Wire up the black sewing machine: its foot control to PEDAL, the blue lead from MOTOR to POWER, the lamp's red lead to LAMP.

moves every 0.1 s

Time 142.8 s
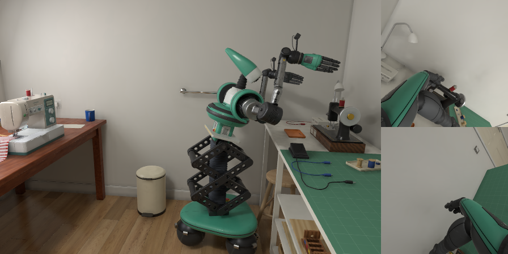C514 R674516643590520539537509408096t515488623i521606624m504606625r487607622l472604602e596576609 L673546762522516404403493477096t515512623i521394624m504394625r487393622l472396602e625620819

hold
R499496500 L499496500
R497489500500500499500e497491500 L498489500e496489503
R496481499e495482499 L497480500500500499500e490480505
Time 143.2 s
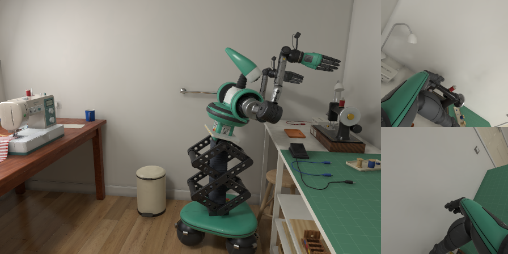C514 R674513643590519539538509408096t515488623i521606624m504606625r487607622l472604602e595575609 L673544762522516404403493477096t515512623i521394624m504394625r487393622l472396602e625618820

R495473500e492473499 L496473500e487472505
R496470500e488467499 L496471500e490470504
R498471500e487467499 L499472500e491470503
R501477500e490472499 L501476500e490473502
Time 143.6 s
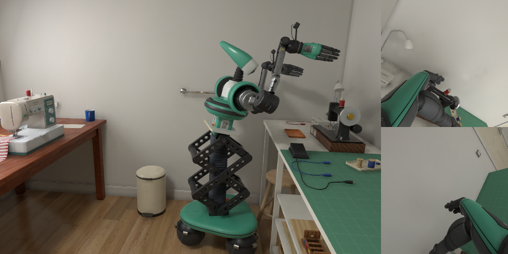C514 R672502643590519539538509408096t515488623i521606624m504606625r487607622l472604602e591562609 L672532762522516404403494477096t515512623i521394624m504394625r487393622l472396602e621606821

R502479500e492474499 L502479500e489476502
R501479500e492475499 L501480500e489477501
R501478500e491473499 L500478500e490476501
R501478501e491473499 L501479500e490476501
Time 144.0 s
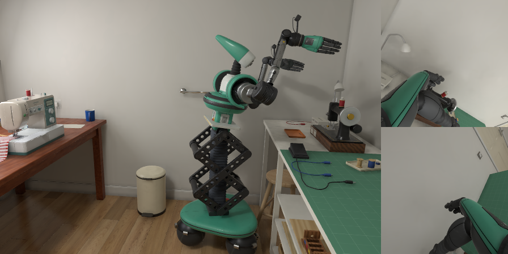C514 R673493643590519539537509408096t515488623i521606624m504606625r487607622l472604602e587551608 L672523762522516404403493477096t515512623i521394624m504394625r487393622l472396602e617596822

R502480501e491473499 L501480500e490476502
R503485500e495479499 L502485501e488480502
R503491500500500501500e500489499 L503493501500500501500e489487502
R502498501e502496500 Le494495502
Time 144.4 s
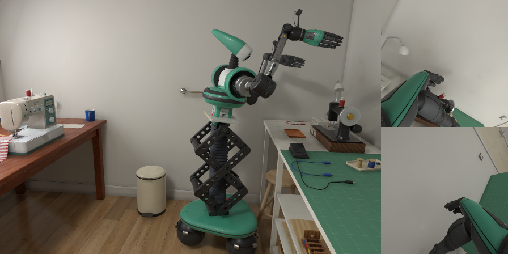C514 R674488643590520539537509408096t515488623i521606624m504606625r487607622l472604602e585543608 L673518762522516404403493477096t515512623i521394624m504394625r487393622l472396602e612588822

hold
hold
hold
hold
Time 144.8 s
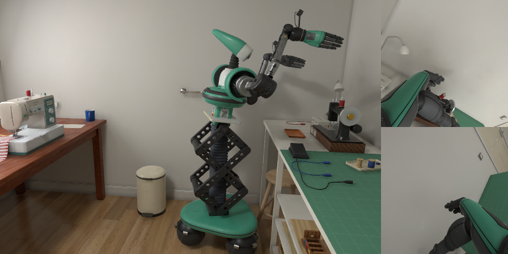C514 R674488643590520539537509408096t515488623i521606624m504606625r487607622l472604602e585543608 L674519762522516404403493477096t515512623i521394624m504394625r487393622l472396602e612588823

hold
B500498499
B499495497
B499491495
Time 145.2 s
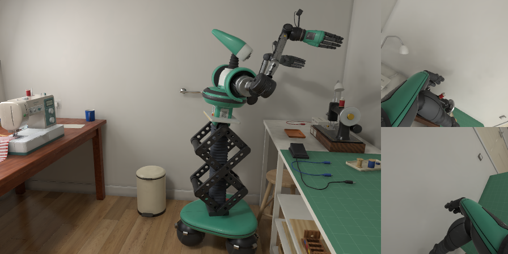C514 R674488642590520538537509407096t515488623i521606624m504606625r487607622l472604602e585543607 L674519761521516404403493477096t515512623i521394624m504394625r487393622l472396602e612588822

R500500497 B498487493
B498483492
B497480490
B497476487
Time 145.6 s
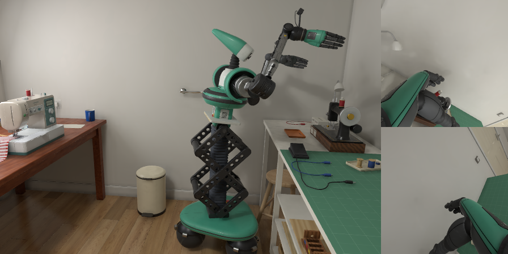C514 R671488631591520536535509407096t515488623i521606624m504606625r487607622l472604602e582543600 L674518750519516403402493480096t515512623i521394624m504394625r487393622l472396602e614588814

B496473485
B496469484
B495466482
B495462480
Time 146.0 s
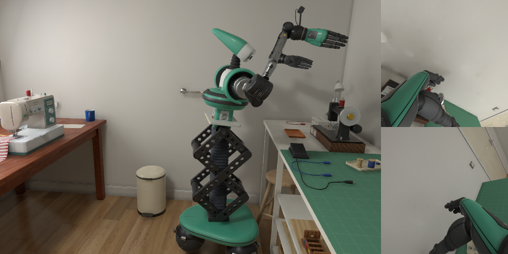C514 R666488613593520531530509405096t515488623i521606624m504606625r487607622l472604602e576543587 L674519732514516402401493485096t515512623i521394624m504394625r487393622l472396602e618588799

B494459478
B494456477
B493454476
B493451475
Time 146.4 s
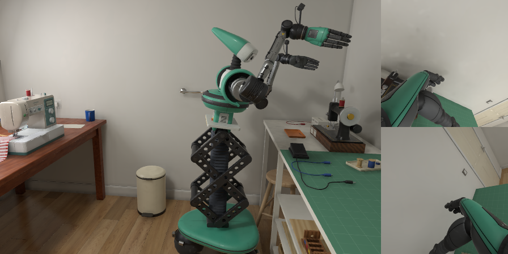C514 R657488588595520525524509403096t515488623i521606624m504606625r487607622l472604602e566543569 L674518706508516402401493491096t515512623i521394624m504394625r487393622l472396602e621588778

B492449473
B492446471
B492445470
B492443470
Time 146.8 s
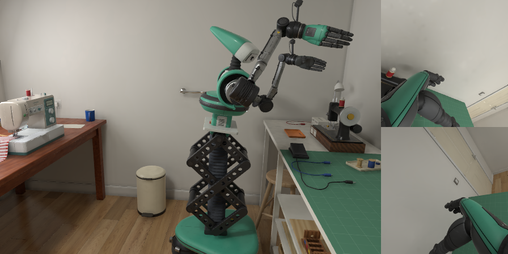C514 R644488558596520518516509402096t515488623i521606624m504606625r487607622l472604602e552543547 L670518675500516401400493499096t515512623i521394624m504394625r487393622l472396602e624588751

B491442469
B491440469
B491439468
B491438467
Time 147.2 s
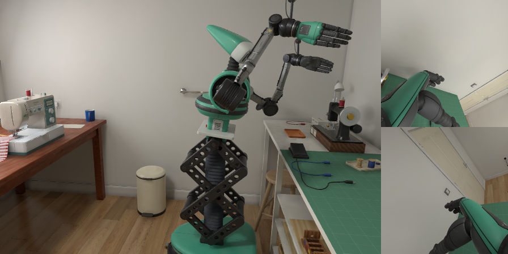C514 R628488527598520509507509401096t515488623i521606624m504606625r487607622l472604602e535543524 L663518640491516402401493508096t515512623i521394624m504394625r487393622l472396602e624588721

B490437467
B490437467
B490437467
B491437467
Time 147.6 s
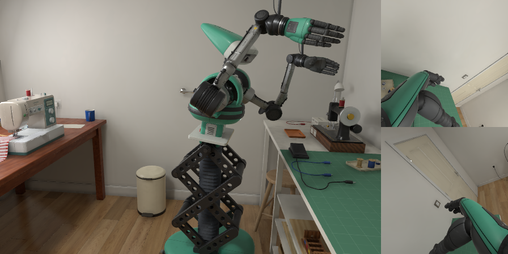C514 R607488495598520500498509400096t515488623i521606624m504606625r487607622l472604602e514543501 L653518605482516403402493517096t515512623i521394624m504394625r487393622l472396602e621588689

B491438467
B490439467
B490439468
B491440469
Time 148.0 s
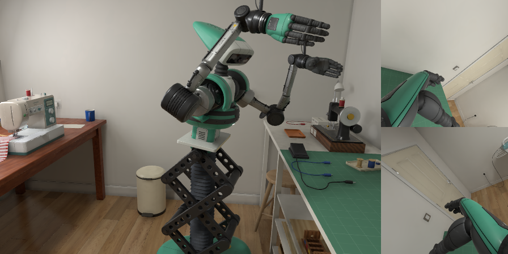C514 R584488466598520491489509401096t515488623i521606624m504606625r487607622l472604602e492543481 L640518572473516405404493526096t515512623i521394624m504394625r487393622l472396602e616588658

B492442469
B491443470
B492444471
B492447472
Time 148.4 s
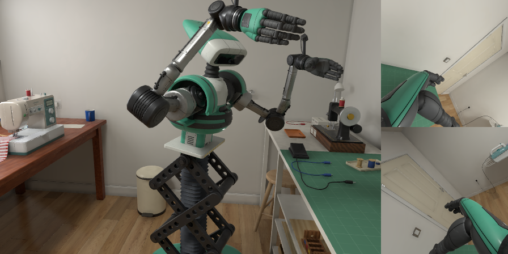C514 R560488442596520483481509402096t515488623i521606624m504606625r487607622l472604602e470543463 L625518542465516408406493534096t515512623i521394624m504394625r487393622l472396602e608588630

B493450473
B492452474
B493454476
B494457477
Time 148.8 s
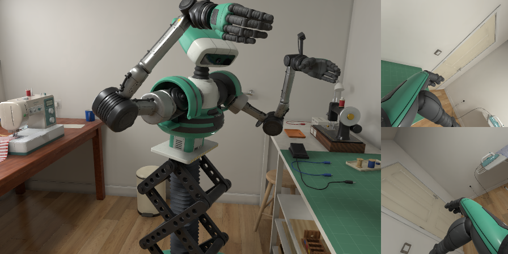C514 R539488423595520476474509404096t515488623i521606624m504606625r487607622l472604602e449543451 L610518518459516410409493540096t515512623i521394624m504394625r487393622l472396602e600588606

B495460479
B495463480
B495466482
B496469484
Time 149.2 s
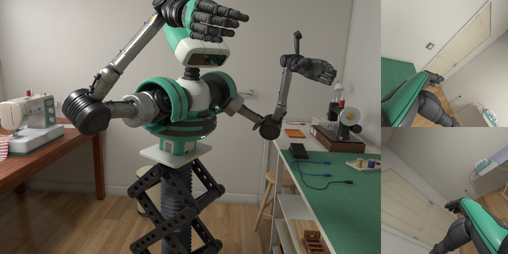C514 R522488409594520471469509406096t515488623i521606624m504606625r487607622l472604602e433543442 L598518500454516413411493545096t515512623i521394624m504394625r487393622l472396602e592588588

B496473486
B497476488
B497480490
B498484492
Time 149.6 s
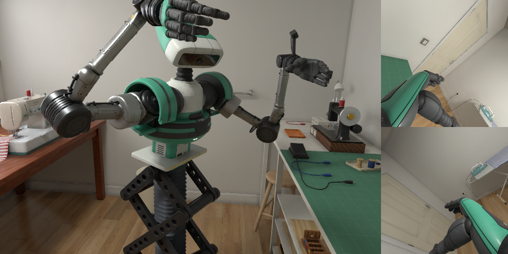C514 R511488401593520468466509407096t515488623i521606624m504606625r487607622l472604602e423543436 L590518490451516414413493548096t515512623i521394624m504394625r487393622l472396602e587588577

B498488493
B499492495
hold
hold
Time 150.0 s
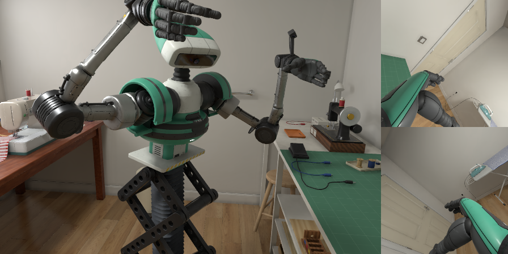C514 R507488399592520467465510407096t515488623i521606624m504606625r487607622l472604602e419543434 L588518487450516415413493549096t515512623i521394624m504394625r487393622l472396602e585588573

hold
hold
hold
hold
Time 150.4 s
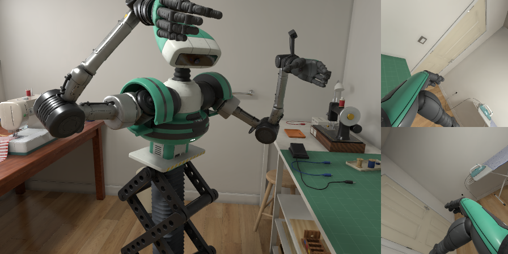C514 R507488399592520467465509407096t515488623i521606624m504606625r487607622l472604602e419543435 L588518487450516415413493549096t515512623i521394624m504394625r487393622l472396602e585588573

Lm500502500
Li498500500m500519499r500511501l500502501
Li496500500m500544485r500542494l502524507
Li495500500m502554462r502563467l506554496
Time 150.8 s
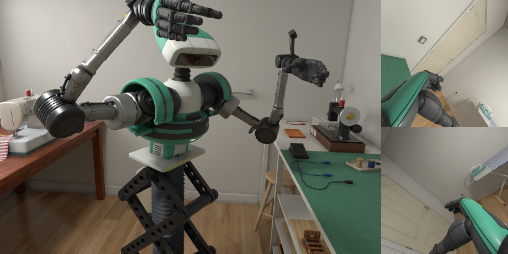C514 R508488399592520467465509407096t515488623i521606624m504606625r487607622l472604602e419543434 L588518487450516415413493549085t515512623i518395624m504429617r487424620l473412608e585588573

Lm502540457r503550448l507560468
Li498500500m502517470l505537455
Ll501510466
Lm500501494l500500486
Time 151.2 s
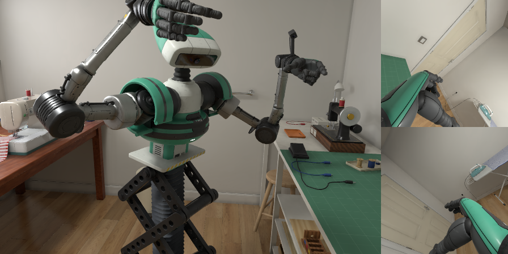C514 R508488399592520467465509407096t515488623i521606624m504606625r487607622l472604602e419543435 L588518487450516415413493549072t515512623i515395624m506457578r490461571l478462564e585588573

Li500501500m500500495r500499495l500499494
L502503503501499500500t500494501i500506501
L505507507502496501500t500489501i500511501
L510515515505492502500t500488501i500514498
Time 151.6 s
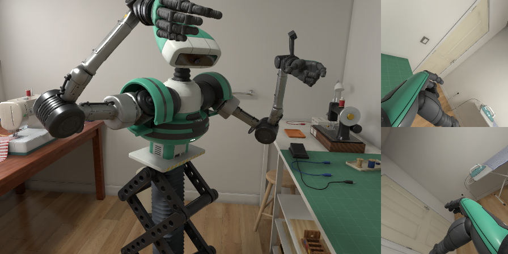C514 R508488399592520467465509407096t515488623i521606624m504606625r487607622l472604602e419543435 L589520489453517413412491546058t515504624i515404625m506457574r490460566l479461560e585589575

L516524523508487504500t500489499i500514492
L521533530510483505500t500489493i500514484
L525539535512480505500t500487485i500511486
L527541537514479505500t500490484i501510491
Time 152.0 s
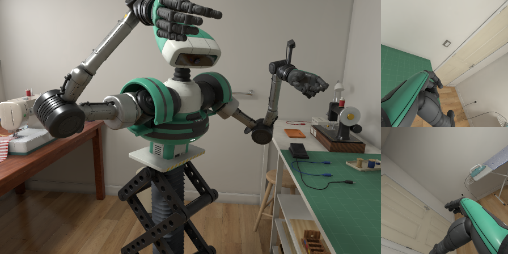C514 R508488399592520467465509407096t515488623i521606624m504606625r487607622l472604602e419543434 L599535501474528408404480521033t516487614i516423609m506457574r490460566l479461560e583593586

L527542538515478506500t500491489i501508497
L527543537515478507500t501490495i500503499
L528543537515478506500t500498500i500501500
L528543537515478506500t500496499i501507498m500500499r500500498l500500498
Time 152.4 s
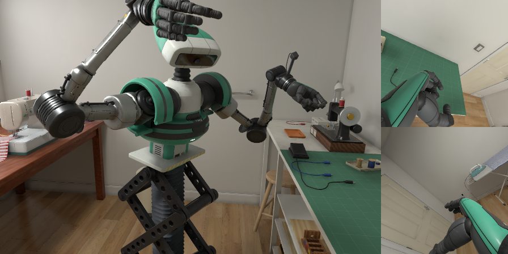C514 R507488399592520467465509407096t515488623i521606624m504606625r487607622l472604602e419543434 L611552517498545411405470487022t516480607i517428607m506457574r490460566l479461560e579595600

L528543537515478506500t500501499i500502500m500500501r499500500l501500500
L528543536514478506500t501497499m500500501r500500501
L529543536514477506500t501497499i500502500m500499500r500500501l500500501
L529544536515477507500t501491498i502509497m500500497r500500497l500500498
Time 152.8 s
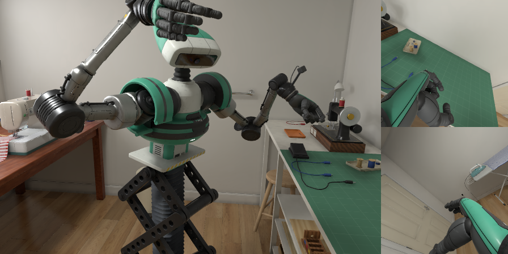C514 R507488399592520467465509407096t515488623i521606624m504606625r487607622l472604602e419543434 L622570532519562424417468454017t517476606i517432607m506456574r490460566l479461560e575596610

L529544536515477507500t500499500i500501500m501500500r500500499l500500499
L529544535515478506500t500502501i499496501m500500501r500500501l500500501
L530543535515477506500l500500501e499494511
L530544535515477506500r500500501e502493508
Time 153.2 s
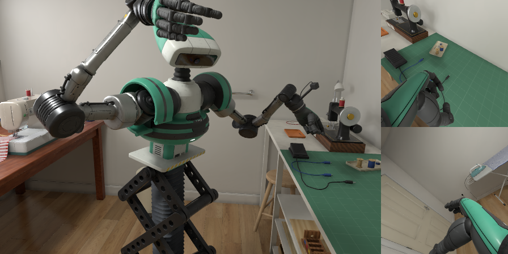C514 R507488399592520467465509407096t515488623i521606624m504606625r487607622l472604602e419543434 L634588547533577446439474425018t517476606i517431607m506456574r490460566l478461560e573595616

L530544535515477506500e503495503
L530544535514479506500e502498500
L530543535512481505500e502499498
L530544534511483504500e501500498
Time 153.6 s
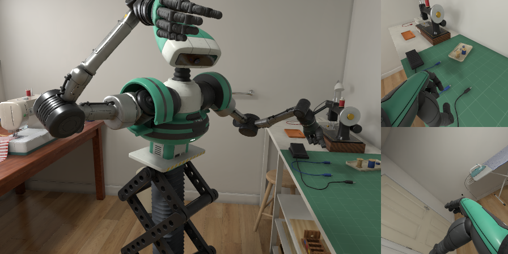C514 R508488399592520467465509407096t515488623i521606624m504606625r487607622l472604602e419543435 L646607562538588471464485408018t517476606i517430607m506456574r490460566l478461560e573593617

L529544533510485504500e502501496
L525540527508487503500
L519538520507489503500
L514536510506491502500
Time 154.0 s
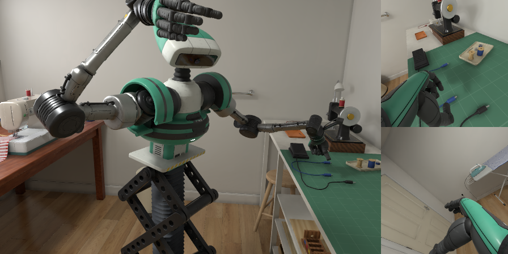C514 R508488399592520467465509407096t515488623i521606624m504606625r487607622l472604602e419543435 L655623573537592488481494402018t517476606i517430607m506456574r490460566l478461560e574594614

L510535504505492502500
L507531499504493502500
L505524498503494501500
L503515499
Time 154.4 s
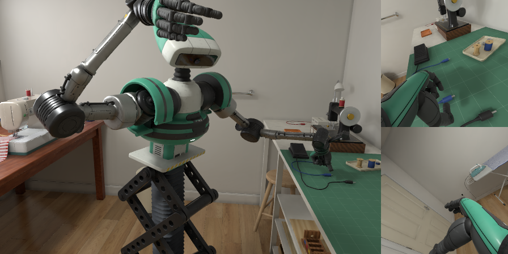C514 R508488399592520467464509407096t515488623i521606624m504606625r487607622l472604602e419543435 L658635574535593496490499400018t517476606i517430607m506456574r490460566l478461560e575597607

L501507500501499500500
hold
hold
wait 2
L500502501
